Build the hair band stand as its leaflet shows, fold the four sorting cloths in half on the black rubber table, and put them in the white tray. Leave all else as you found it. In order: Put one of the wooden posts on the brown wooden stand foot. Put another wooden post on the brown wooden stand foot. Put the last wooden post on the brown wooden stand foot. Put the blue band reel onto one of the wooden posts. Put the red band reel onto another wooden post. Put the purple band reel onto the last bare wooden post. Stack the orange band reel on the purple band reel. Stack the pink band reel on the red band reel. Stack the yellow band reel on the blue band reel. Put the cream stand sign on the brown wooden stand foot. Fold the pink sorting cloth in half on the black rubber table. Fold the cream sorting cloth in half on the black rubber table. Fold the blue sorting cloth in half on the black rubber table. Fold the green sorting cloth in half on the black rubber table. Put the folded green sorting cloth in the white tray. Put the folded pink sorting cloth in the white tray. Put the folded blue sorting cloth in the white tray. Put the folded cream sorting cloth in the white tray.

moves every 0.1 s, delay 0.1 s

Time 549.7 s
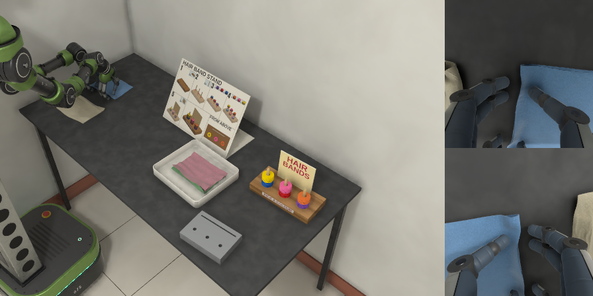C543 R358857720495600493440491420026t500478645i512521647m488522647e335787625 L333857738496600493554509583026t500521645i512478647m488478647e266797665

R502501501t500497501 L502501502
R502501502t500496501 L502501502t500504501
R502501502 L502501502t500505501
R502501502 L502501502
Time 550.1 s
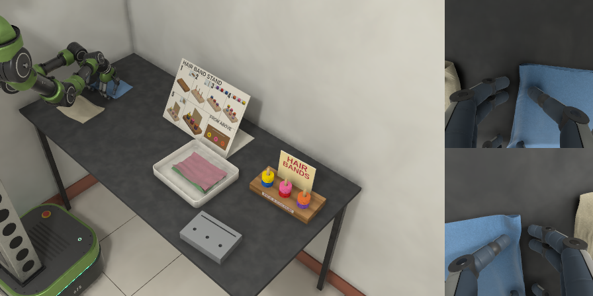C543 R358857720494600493440491420025t500479645i512521647m488522647e335786626 L334857738496600493554509583026t500521645i512478647m488478647e266796666

R502501502t500495502 L502501503
R502501502 Lt500505501
R502501502t500494502 L501501503
R502501502 L501501502
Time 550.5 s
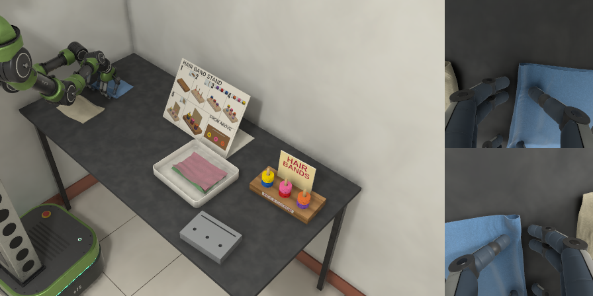C543 R359857721495600493440491420026t500479645i512521647m488522647e335785627 L335857739496600493554509583027t500522645i512478647m488478647e267795667

L501501502t500505502
Rt500494501
hold
Rt500494501
Lt500506501
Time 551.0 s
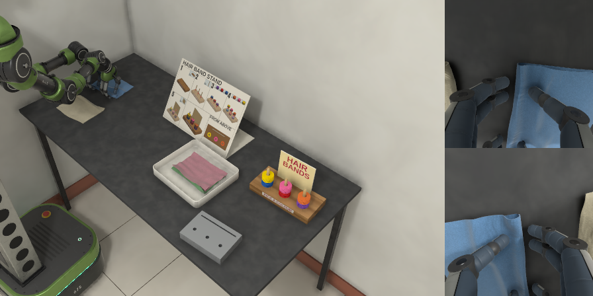C543 R359857722495600493440491420027t500477646i512521647m488522647e336784628 L335857740496600493554509583027t500522646i512478647m488478647e268795667

hold
R500502499500500500500 L500502500500500500500
R500502499502500498500t500496501 L500501500502500499500
R501502499504500496500 L500501500505500497500
R501502499507500494500 L500501499508500495500
R501501499510500492500 L500501499511500493500
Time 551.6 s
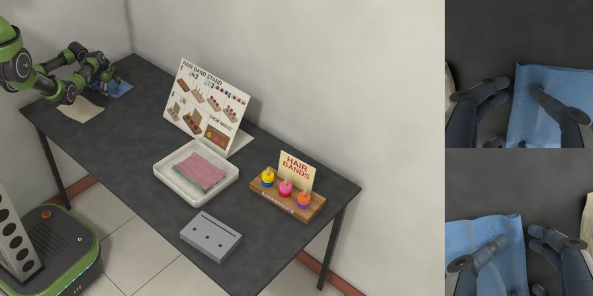C543 R359857722496600495440494420028t500476646i512521647m488522647e335785627 L335857740497600494555506584029t500524646i512478647m488478647e267796666

R500501499511500492500t500497501 L499501499511500493500
R500500499509500493500 L499500499510500494500t500502501
Lt500500501
R500500499t500502499 L500500500504500498500t500497499
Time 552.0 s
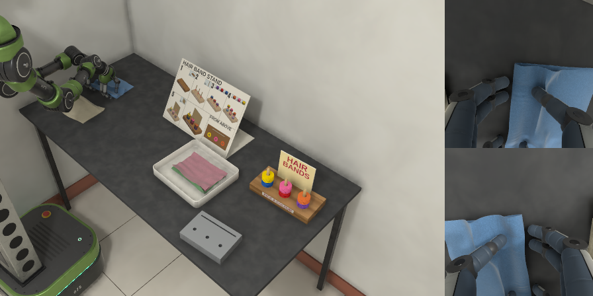C543 R360857722504600505440507420031t500474646i512522647m488522647e333790621 L335857740504600505554493584032t500527646i512478647m488478647e263799661

R500500499502500499500t500503499 Lt500496499
Rt500503499
Li500502499
hold
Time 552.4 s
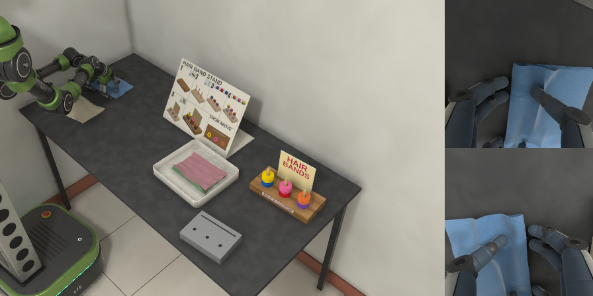C543 R360857723506600508440510420029t500476646i512522647m488522647e332791619 L335857741505599509554490583030t500524646i512477647m488478647e262799660

Rt500501500
Lt500499500
R500501499500500500500t500502499i500498499m500498499 Lt500497499m500501500
R501501500t500508497i500493498m500493498 L500500500t500491497i500505499m500506498
R501501500499500500500t500513496i500489497m500490497 L500501500499500500500t500487495i500509498m500510497
R501500501t500517494i500486496m500487496 L501500501499500501500t500483493i500513496m500514495
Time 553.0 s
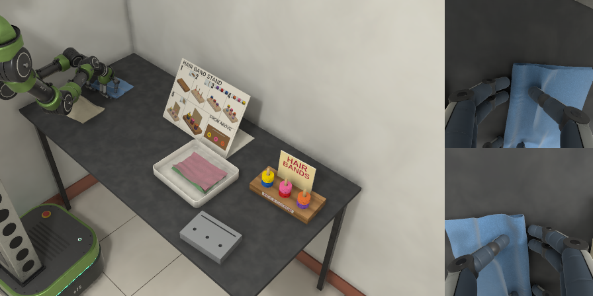C543 R360857722506599508440510421024t500479645i512521646m488520646e332791619 L335857741506599509554490583024t500521645i512479646m488479646e261800660

R501499501499500501500t500510497i500491498m500492498 Lt500489496i500509497m500509497
Rt500509497i500491498m500491498 L500499501t500507504i500498502m500497503
R501499500499500501500t500492505i500505503m500505503 L500499500499500501500t500507504i500496502m500495503
R501500500t500499502i500500501m500501501 L501500501t500499501i500502501m500502501
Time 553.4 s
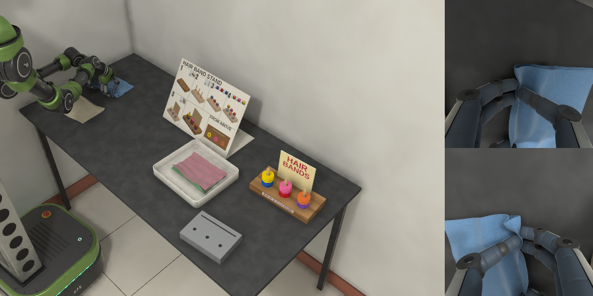C543 R360857723505600507440509420000t500494640i512508643m488508643e333790621 L336857741505600508554491583001t500508641i512489643m488490643e262799661

R501500500499500501500t500506498i500494498m500495499 Lt500486494i500511496m500511496
R501500500t500513494i500490496m500490496 L501499501499500500500t500502502i500499501m500500501
R501499500499500501500t500495503i500503502m500502502 Lt500504502i500498501m500498501
R501499500t500496503i500502502m500503502 L500499500499500501500t500499500i500502500m500503500
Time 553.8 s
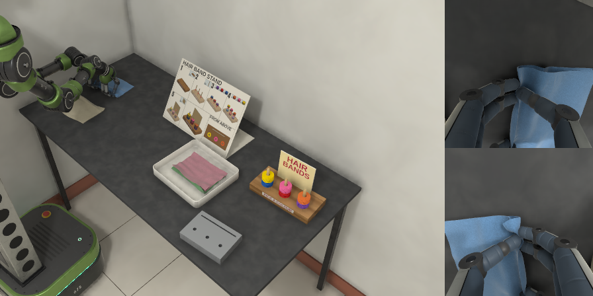C543 R361858723505600506440507420000t500494641i512507644m488507644e333789622 L336858742504600506554492584000t500506641i512492643m488492644e263799662

R501499501t500503499i500497499m500497499 L501500500t500487494i500510496m500510496
R501500501499500501500t500514494i500489496m500489496 L501500501499500501500t500486494i500511496m500511496
R501500501t500514493i500489495 Li500509497m500509496
Ri500490496 Lt500490496
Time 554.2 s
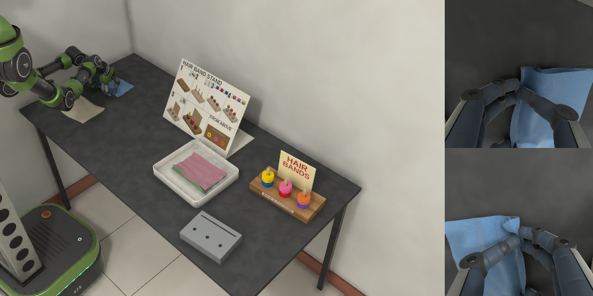C543 R361858724504600505440506420000t500494642i512507644m488507644e334789623 L336858742503600505555494584000t500505641i512493644m488493644e264798663

R501500500m500490496 L500499501499500500500i500509497
Lt500490495m500509496
L500499500t500490495m500510496
Ri500490496 Li500510496
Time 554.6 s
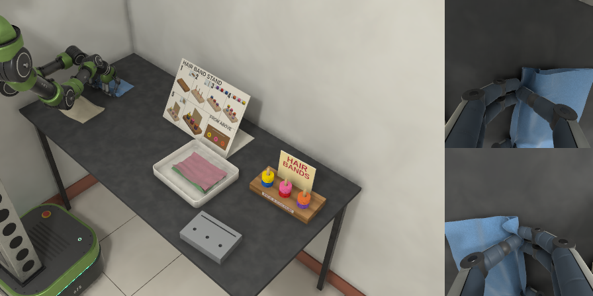C543 R361858724503600504440505420000t500495642i512506644m488507644e334788624 L336858742503600504555495584000t500505642i512493644m488493644e264798663

Lt500489495
hold
Rt500512494
R500499499 L500499499
R500497499 L500497500m500511496
R500494499 L500494500
R500490499 L500490500
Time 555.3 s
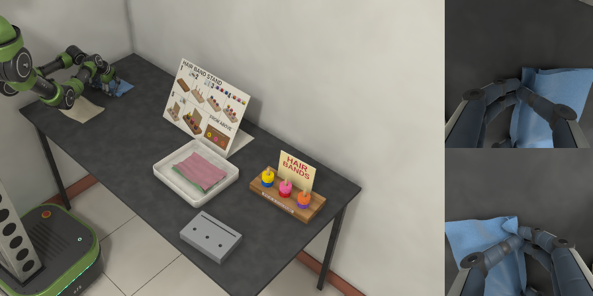C543 R361857724503600504440505420000t500495642i512506644m488507644e334788624 L336857742503600504555495584000t500505642i512493645m488493645e264798663

R501486499 L500486500t500488494i500511496
R501484499 L500484499
R501482499 L500482499
R501480499 L501480500501500501500m500511495
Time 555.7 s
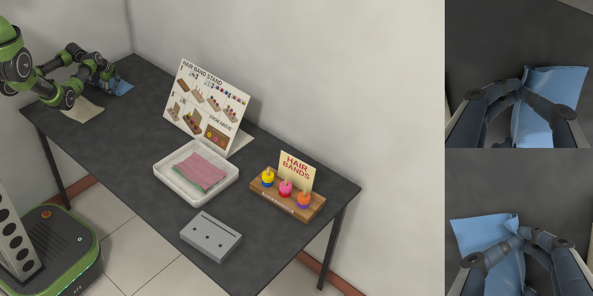C543 R361854724503600504440505420000t500495642i512506645m488506644e334788623 L336854743503600504555495584000t500505643i512494645m488494645e264798663

R502478500 L502479500
R503477500499500501500 L503477500
R504475500 L503475499500499500500
R505472500 L504472499
